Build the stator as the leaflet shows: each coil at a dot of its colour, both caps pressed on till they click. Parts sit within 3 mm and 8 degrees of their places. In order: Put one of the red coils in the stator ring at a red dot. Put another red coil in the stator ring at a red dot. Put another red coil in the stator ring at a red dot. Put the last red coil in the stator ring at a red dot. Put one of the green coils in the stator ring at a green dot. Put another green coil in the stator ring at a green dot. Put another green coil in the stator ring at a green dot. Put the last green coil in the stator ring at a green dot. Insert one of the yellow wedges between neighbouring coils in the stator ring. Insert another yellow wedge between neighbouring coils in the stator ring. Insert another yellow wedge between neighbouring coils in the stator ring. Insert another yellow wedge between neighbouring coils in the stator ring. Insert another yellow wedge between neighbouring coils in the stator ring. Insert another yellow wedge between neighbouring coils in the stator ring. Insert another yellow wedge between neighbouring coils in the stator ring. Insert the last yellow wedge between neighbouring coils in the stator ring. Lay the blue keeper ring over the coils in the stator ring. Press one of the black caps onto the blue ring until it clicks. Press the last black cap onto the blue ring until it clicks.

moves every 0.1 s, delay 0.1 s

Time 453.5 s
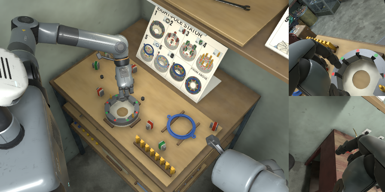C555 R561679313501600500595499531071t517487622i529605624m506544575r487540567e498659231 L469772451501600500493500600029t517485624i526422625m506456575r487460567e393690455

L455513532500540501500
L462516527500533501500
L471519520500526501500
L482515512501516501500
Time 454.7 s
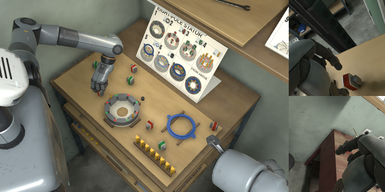C555 R561679313501600500595499531071t517487622i529605624m506544575r487540567e498659231 L446783464500600500547500588020t517479624i526427625m506456575r487460567e392691455

L499512500t500496500i500505500
L501508500t500496500i500506500
L501504500t500496500i500506500
L500502500501500500500t500496500i500506500
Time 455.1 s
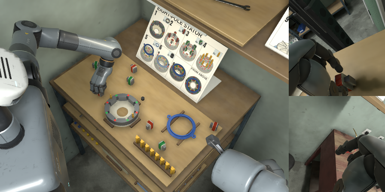C555 R561679313500600500595500531071t517487622i529605624m506544575r487540567e498659231 L446787464500600499547500588013t517474624i525434625m506456575r487460567e392694454

Lt500495500i499506500
Lt500499499i500503499
Lt501491498i499509497m500500498r500500498
L500500500t502484495i499515494m500500497r500500497
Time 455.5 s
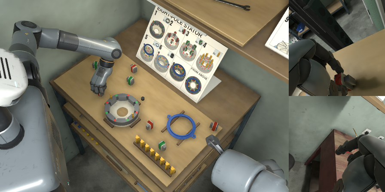C555 R561679313501600500595499531071t517487622i529605624m506544575r487540567e498659231 L445787464500600500547500588010t516473624i525437625m506456575r487460566e392694454

Lt502481494i498517493m500500497r500500497
Lm500500497r500500497
L500497500t504482495i499518494m500500497r500500497
L500495500m500500497r500500497
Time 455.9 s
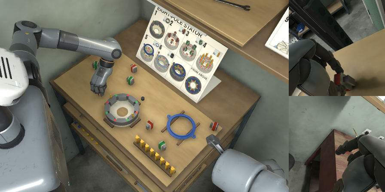C555 R561679313501600500595500531071t517487622i529605624m506544575r487540567e498659231 L446788464500600500547500588008t515471623i525438625m506456571r487460563e392694454

L502488499500503500500m500500497r500500497
L505479497500506500500
L513470494500515500500m500500497r500499497
L523466489499525500500
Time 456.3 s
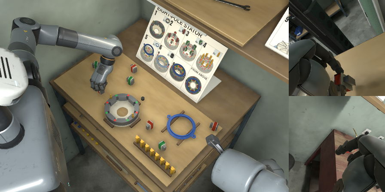C555 R561679314501600500595499531071t517487622i529605624m506544575r487540567e498659231 L448779463500600500557500582008t515472623i525438625m506456567r487459559e393690455

L530467486500532500500t505482495m500500497
L534472485500537500500r500499499e528502505
L534484485500538500500e536498506
L534498485500538500500m500499499r500499499e542496505
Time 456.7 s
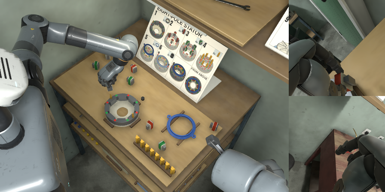C555 R561679313501600500595499531071t517487622i529605624m506544575r487540567e498659231 L462767457500600500591500541009t516472623i525438625m506456564r487458557e405689458

L531507486500534500500e539498502
L527511487500530500500e533502499
L520514490500523500500e525503498
L513517493500515499500e516506497
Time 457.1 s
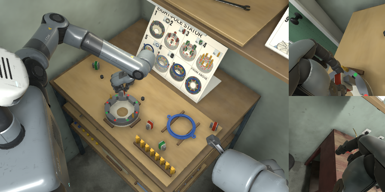C555 R561679313501600500595500531071t517487622i529605624m506544575r487540567e498659231 L473771452499600500600501500009t516472623i525438625m506455564r486458556e417689458

L506513497500508499500
hold
hold
hold
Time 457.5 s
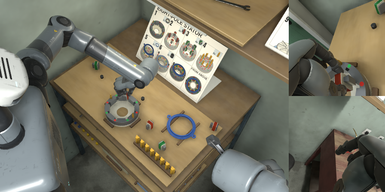C555 R561679313501600500595500531071t517487622i529605624m506544575r487540567e498659231 L476776451500600500599500490009t516472623i525438625m506455564r486458556e422691457

L501504498501498501500
L502508497501497503500e511504497
L502508498501497503500e511501498
L501506500e505497500
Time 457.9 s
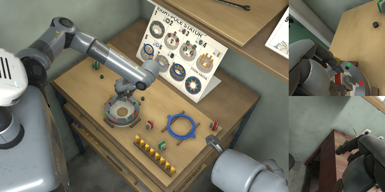C555 R561679313501600500595499531071t517487622i529605624m506544575r487540567e498659231 L476778450497600501600503493009t516472623i525438625m506455564r486458556e425692456

L499504500
L499502501
L500502500
L501502499
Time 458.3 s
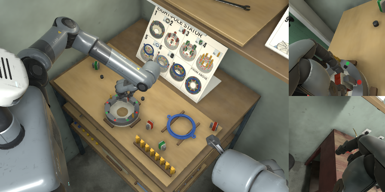C555 R561679313501600500595499531071t517487622i529605624m506544575r487540567e498659231 L476780450497600501600503494009t516472623i525438625m506455564r486458556e426692456

L501502500
L500503501
L500503502
L500503501
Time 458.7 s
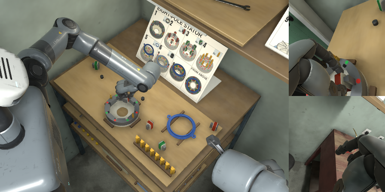C555 R561679313500600500595500531071t517487622i529605624m506544575r487540567e498659231 L476781450497600501600503494009t516472623i525438625m506455564r486458556e426693456

L499504500
L499505500
L500505501
L500505501
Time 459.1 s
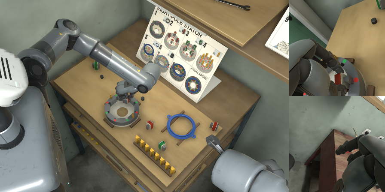C555 R561679313501600500595499531071t517487622i529605624m506544575r487540567e498659231 L476783451497600501600503494009t516472623i525438625m506455564r486458556e427694455

Lt506482495i499518493
hold
hold
L499501500t502491498i499509497
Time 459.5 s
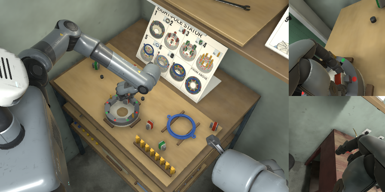C555 R561679313501600500595500531071t517487622i529605624m506544575r487540567e498659231 L476784451497600501600503493009t516472623i525438625m506455564r486458556e427695455

Lt499500500i500500501
L500501500t500501500i500499500
L500499500t500501500i500498500
L500494500499500498500t501501500i500498499
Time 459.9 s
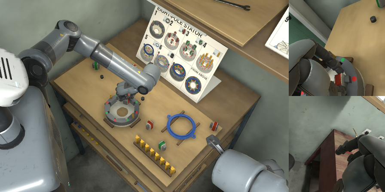C555 R561679313501600500595500531071t517487622i529605624m506544575r487540567e498659231 L476784451497600501600503494012t515474624i525436626m506455564r486458556e427695455

L500488500499500497500t500502500i500497500
L505488501499500496500t501504500i501494500m500501504r500501504
L512490502500500496500t501503500m500500506r500502506
L517494504500500497500m500500506r500502507
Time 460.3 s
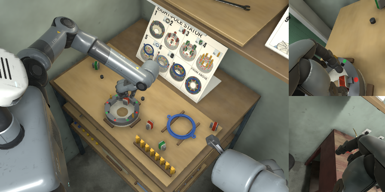C555 R561679313501600500595499531071t517487622i529605624m506544575r487540567e498659231 L479779451502600500600498494017t516477624i526431625m506456567r487459560e425692456

L517499505499500497500m500500506r500501506
L511505503m500501505
L504509501m500501504
L501509500r500500501
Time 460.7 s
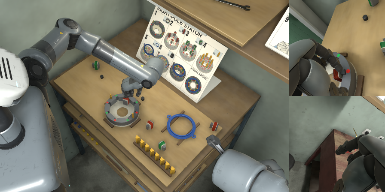C555 R561679313500600500595500531071t517487622i529605624m506544575r487540567e498659231 L484780452505600499600495494018t517478623i526430625m506456573r487460566e428693456

L500508500m500500501r500500501
L499507500
L499507499
hold
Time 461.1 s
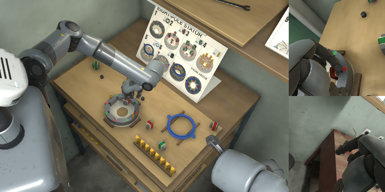C555 R561679313501600500595499531071t517487622i529605624m506544575r487540567e498659231 L484784452505600499600495494018t517478623i526430625m506456575r487460567e429695455

hold
hold
L501488499t500503500i500497500
L503476494500502500500t500508500i501491500
L511477478501507500500i501492500
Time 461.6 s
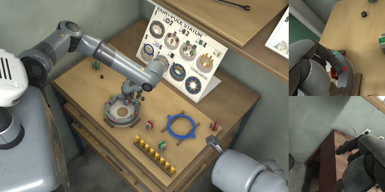C555 R561679313501600500595500531071t517487622i529605624m506544575r487540567e498659231 L484781452505600500600495493020t517479623i526428625m506456575r487460567e428693455

L519486459501511501500i500496500e523499494
L524495448500514502500e537499489
L526500445500515502500e543498485
L524504448500514502500e544498481
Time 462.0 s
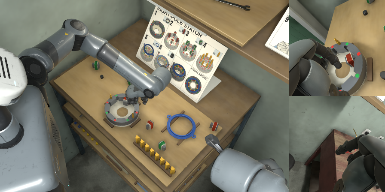C555 R561679313501600500595499531071t517487622i529605624m506544575r487540567e498659231 L492776434503600500597497476029t517485623i526422625m506456575r487460567e442693451

L522507454500513502500e542498478
L517509462500511502500e536501477
L512509472500508501500e524504481
L507506485500504500500e512503489
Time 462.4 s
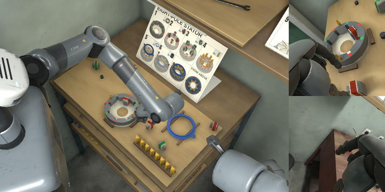C555 R561679313500600500595500531071t517487622i529605624m506544575r487540567e498659231 L501779417500600500592500460030t517485623i526422625m506456575r487460567e455692444

L502502495
hold
hold
hold
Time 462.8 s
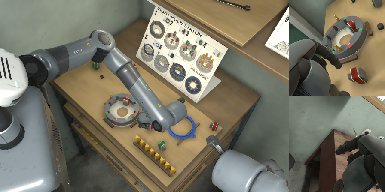C555 R561679313501600500595500531071t517487622i529605624m506544575r487540567e498659231 L502780412500600500590500457030t517485623i526422625m506456575r487460567e458693441

hold
L500504512500501500500t500493500i499505500
L501508521500502500500
L500512516i499506500
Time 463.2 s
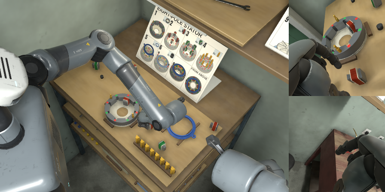C555 R561679313501600500595499531071t517487622i529605624m506544575r487540567e498659231 L502781416500600500590500456025t517482624i526425625m506456575r487460567e457693442

L500514506t500496500i499506500
L500512501t500497500i499506500
L500507499t500497500i499506500
L500503499t500496500i499506500
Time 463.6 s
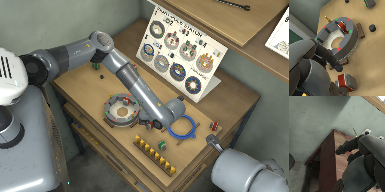C555 R561679314501600500595500531071t517487622i529605624m506544575r487540567e498659231 L503786419500600500589500455017t517477624i525431625m506456575r487460567e457695441

Lt500496500i499506500
L499500500t500496500i499506500
Lt500499500i500503499
Lt501493498i499509497m500500499r500500499
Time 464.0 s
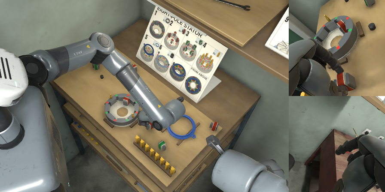C555 R561679313501600500595499531071t517487622i529605624m506544575r487540567e498659231 L503787419500600500589500455011t517474624i525437626m506456575r487460567e457696440

Lt502486496i499514494m500500497r500500497
Lt502481495i499518493
Lm500500497r500500497
L500497500t503481495m500500497r500500497
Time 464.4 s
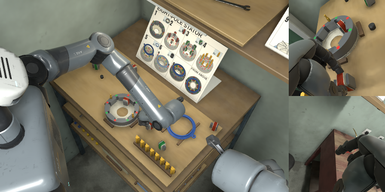C555 R561679313501600500595500531071t517487622i529605624m506544575r487540567e498659231 L502787419500600500589500455009t516473623i525439625m506456572r487460564e457696440

L500493500500499500500i499518493m500500497r500500497
L498486502500493500500m500500497r500500497
L495480505500486500500
L492478508500476500500t505482495m500500497r500499497
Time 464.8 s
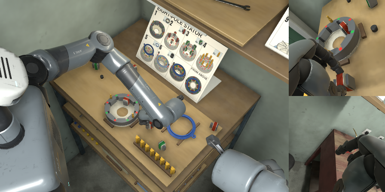C555 R561679313501600500595500531071t517487622i529605624m506544575r487540567e498659231 L502784419500600500591500459009t515473623i525439625m506456569r487460561e456694442

L489479510500467500500
L487481511500462500500m500500497
L486483512500460501500r500499499e477488517
L486484512499458501500e475487517
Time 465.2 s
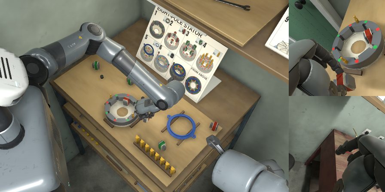C555 R561679313500600500595500531071t517487622i529605624m506544575r487540567e498659231 L497774423501600501599499511009t515473623i525439625m506456565r487459558e446689450

L487484512499458501500m500499499r500499499e470485517
L486486512500459501500e467484516
L486488512500459500500e464483515
L486493512500458500500e464485512
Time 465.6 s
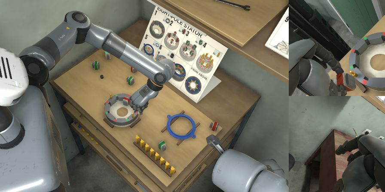C555 R561679313500600500595500531071t517487622i529605624m506544575r487540567e498659231 L492769428500600500580500561009t515473623i525439625m506455564r486458557e436684455

L487498513499459500500e465485509
L488505512499463500500e469487506
L489511510500468500500e473489504
L492518506500478500500
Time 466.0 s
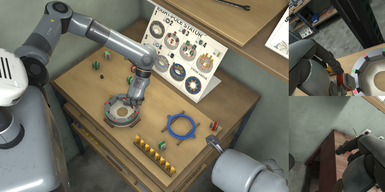C555 R561679314501600500595499531071t517487622i529605624m506544575r487540567e498659231 L486769434500600500526500597009t515473623i525439625m506455564r486458557e419676460

L496522502500489500500
L499515501500496500500
L500505501
hold
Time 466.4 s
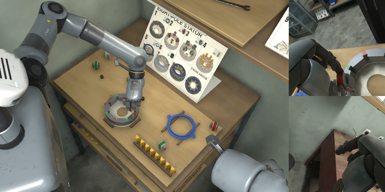C555 R561679313501600500595500531071t517487622i529605624m506544575r487540567e498659231 L484776435500600500510500600009t515473623i525439625m506455564r486458557e418679460

hold
hold
hold
L498504500500498499500t505481495
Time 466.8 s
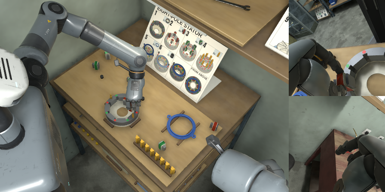C555 R561679313501600500595499531071t517487622i529605624m506544575r487540567e498659231 L484776435500600500510500599009t515473623i525439625m506455564r486458557e418679460

L496508500500496499500
L496508500500497499500
L499506500
L500504501
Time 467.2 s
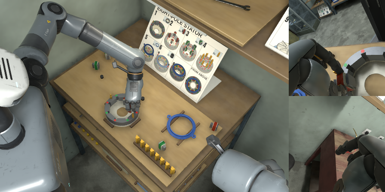C555 R561679313500600500595500531071t517487622i529605624m506544575r487540567e498659231 L483778435501600500506500600009t516473623i525439625m506455564r486458557e417679460

L500503501
L500502499
L500501498
L500501499
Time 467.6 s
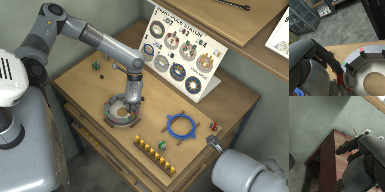C555 R561679313501600500595500531071t517487622i529605624m506544575r487540567e498659231 L483780435502600500507500600009t516473623i525439625m506455564r486458557e417680460

L500502500
L500503500
L501503500
L501504500
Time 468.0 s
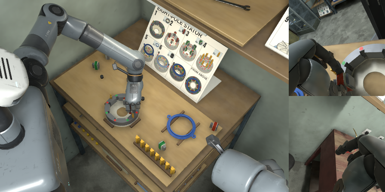C555 R561679313501600500595500531071t517487622i529605624m506544575r487540567e498659231 L484781435502600500507500600009t516473623i525439625m506455564r486458557e418681460

L500505500
L500506499
L500505500
L500503500
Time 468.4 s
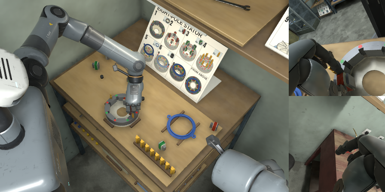C555 R561679313501600500595499531071t517487622i529605624m506544575r487540567e498659231 L484783435501600500506500600010t516473623i525439625m506455564r486458557e418683459

hold
hold
hold
L500500500t503490498i499509497
L500501500t500499500i500501500
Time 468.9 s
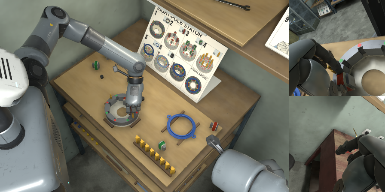C555 R561679313501600500595499531071t517487622i529605624m506544575r487540567e498659231 L484784435502600500506500600009t516473623i525439625m506455564r486458557e418683459

Lt500501500i500499500
L500499500t500502500i500499500
L500493500501499500500t500502500i500499500
L500488500502499500500t500503500i500495500m500500502r500501502
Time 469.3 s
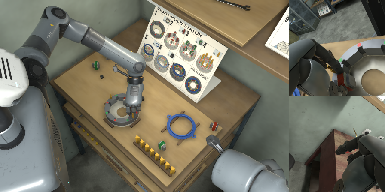C555 R561679313501600500595500531071t517487622i529605624m506544575r487540567e498659231 L484784435501600500506500600012t516475624i525437625m506455564r486458557e418682459

L502488505502500501500i501493500m500501505r500501505
L505490510502501501500t501502500m500500506r500502506
L511495511502500501500m500500506r500501506
L514500509t501500500m500500506r500501505
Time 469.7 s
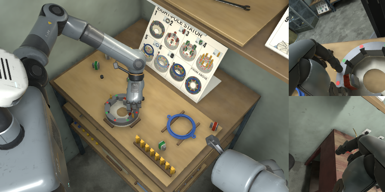C555 R561679313501600500595499531071t517487622i529605624m506544575r487540567e498659231 L485779438501600504506496600018t516478624i526430625m506456569r487459562e419681460

L511505505501500500500
L504508502m500500503r500500502
L500509500
L499508500
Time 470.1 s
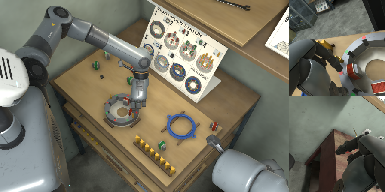C555 R561679313500600500595500531071t517487622i529605624m506544575r487540567e498659231 L489782439500600505506495600018t517478624i526430625m506456574r487460566e421684459

L500507500
L500507500
hold
hold
